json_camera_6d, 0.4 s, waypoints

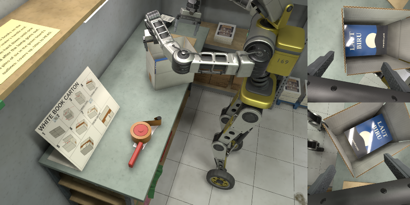R 182 -409 1427, -21 82 53, -97 -12 -20, 110. L 21 -300 1337, 11 45 89, 99 -13 -6, 107. Base. Camera 1082, 0 -66 -75
{"right": {"position": [0.182, -0.409, 1.427], "rotation": [0.100, 0.563, -0.821, -0.972, -0.123, -0.202], "gripper": 0.110}, "left": {"position": [0.021, -0.300, 1.337], "rotation": [-0.092, -0.883, 0.460, 0.990, -0.133, -0.057], "gripper": 0.107}, "base": [0.000, 0.000, 0.000]}

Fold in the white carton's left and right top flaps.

{"right": {"position": [0.181, -0.374, 1.472], "rotation": [0.081, 0.570, -0.817, -0.974, -0.130, -0.188], "gripper": 0.110}, "left": {"position": [0.023, -0.260, 1.377], "rotation": [-0.084, -0.886, 0.455, 0.989, -0.129, -0.069], "gripper": 0.107}, "base": [0.000, 0.000, 0.000]}
